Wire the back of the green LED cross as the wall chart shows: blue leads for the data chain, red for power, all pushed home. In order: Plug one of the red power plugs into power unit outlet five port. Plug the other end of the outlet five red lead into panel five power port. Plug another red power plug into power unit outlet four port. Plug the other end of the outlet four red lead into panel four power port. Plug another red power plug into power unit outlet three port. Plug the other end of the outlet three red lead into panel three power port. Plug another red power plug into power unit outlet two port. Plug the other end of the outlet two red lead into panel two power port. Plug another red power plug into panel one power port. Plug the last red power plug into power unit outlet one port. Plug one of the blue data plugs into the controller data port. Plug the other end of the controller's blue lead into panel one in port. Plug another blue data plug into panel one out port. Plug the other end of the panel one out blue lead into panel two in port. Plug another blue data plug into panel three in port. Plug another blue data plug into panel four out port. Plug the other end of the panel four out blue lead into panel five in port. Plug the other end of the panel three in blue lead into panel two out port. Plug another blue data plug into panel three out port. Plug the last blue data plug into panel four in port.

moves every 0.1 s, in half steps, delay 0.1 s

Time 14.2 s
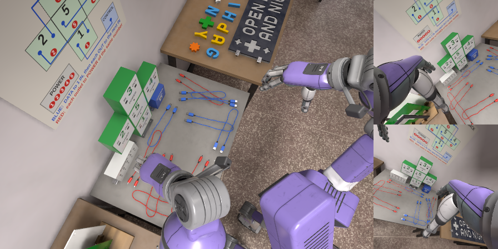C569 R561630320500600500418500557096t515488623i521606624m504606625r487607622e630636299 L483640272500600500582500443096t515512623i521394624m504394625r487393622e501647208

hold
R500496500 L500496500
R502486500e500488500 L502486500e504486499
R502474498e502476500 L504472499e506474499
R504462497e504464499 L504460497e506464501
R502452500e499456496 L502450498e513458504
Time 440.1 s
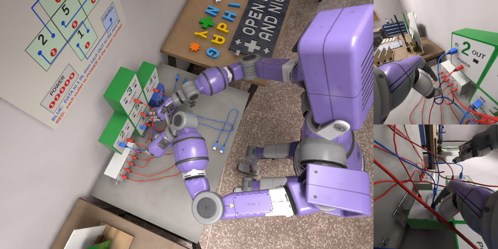C569 R455741356419556517466479408014t515527624i515567626m506544571r490541564e568710399 L460723313462590521554504584012t515473624i515434625m506457574r490460566e514681253

R542478483516504491500m500500502
R553476477514504491500m500500501
R562476475511502494500
R570478472
R575480468
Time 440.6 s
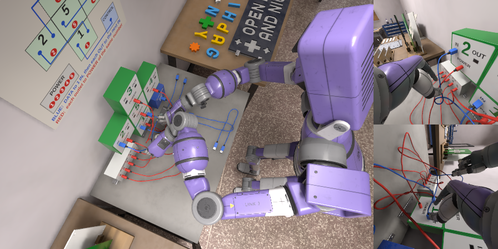C569 R468736351423559526463493407013t515527624i515567626m507544574r490541566e575716398 L460723313462590521554504584012t515473624i515434625m506457574r490460566e514681253

R575482468
R570482472
R556486476
R538492484
R519496492
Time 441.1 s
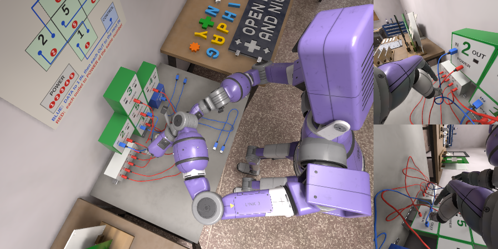C569 R486731344423559526463492407013t515527624i515567626m507544574r490541566e585721399 L460723313462590521554504584012t515473624i515434625m506457574r490460566e514681253

hold
hold
hold
hold
Le494474499
Le489454498
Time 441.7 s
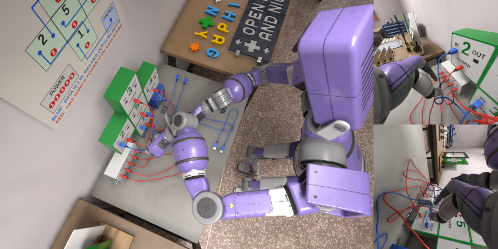C569 R487731343423559526463493407013t515527624i515567626m507544574r490541566e586721399 L460723313462590521554504584012t515473624i515434625m506457574r490460566e514681253

Le490448500
Le492448502
Le495456505
hold
hold
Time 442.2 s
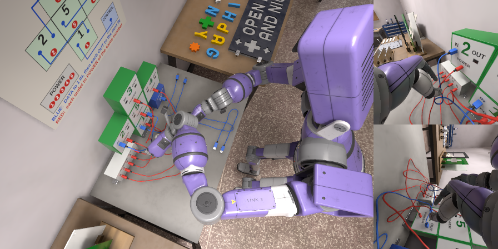C569 R487731343423559526463493407013t515527624i515567626m507544574r490541566e586721399 L460723313461590521554504584012t515473624i515434625m506457574r490460566e511669254

hold
hold
R492498520496498499500 L520498508491510498500
R484494544489494498500e506474538 L542498518483520495500
R476492564481488498500 L563496530475528497500
R475492570479486498500 L568496533473530497500e496484529
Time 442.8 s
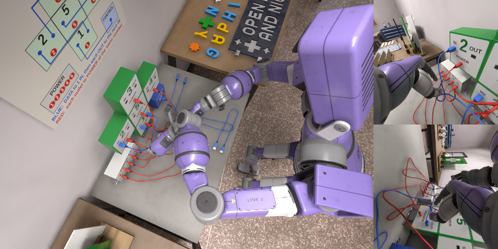C569 R485730347423560522465490407013t515527624i515567626m507544574r490541566e587718403 L464723314464592518560508580012t515473624i515434625m506457574r490460566e511667254

R478490562484490499500 L555496528477526498500
R486494540489494498500 L536500517483516497500
R491496518494498499500 L518500507491508498500
R497498507 L507500503
L502500500500500500500
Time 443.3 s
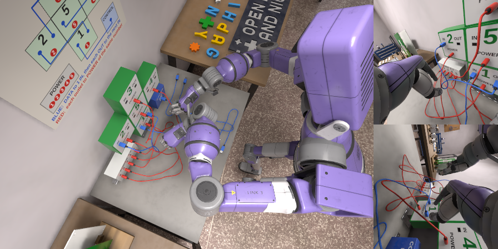C569 R481729359423563509472478407013t515527624i515567626m507544574r490541566e587707414 L476722320468594508574519565012t515473624i515434625m506457574r490460566e511665260

hold
L500500500 B499500499
B491497495
B477492488
B466487482
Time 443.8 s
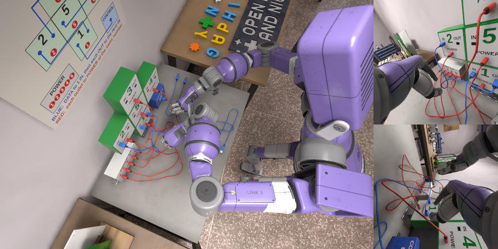C569 R482729360423563509471478407013t515527624i515567626m507544574r490541566e589707415 L477722320468595508574519564012t515473624i515434625m506457574r490460566e511665260

B465487481
B473490485
hold
hold
hold
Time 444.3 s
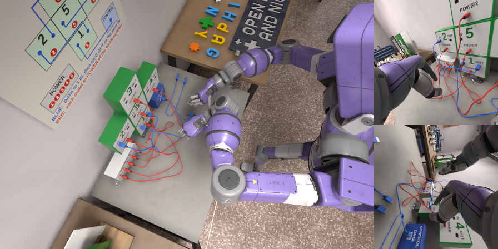C569 R502728369423563513466478408013t515527624i515567626m507544574r490541566e610707418 L495721330468594510577520560012t515473624i515434625m506457574r490460566e524665268

hold
hold
hold
hold
R493498506495496497500 L516514511493510493500
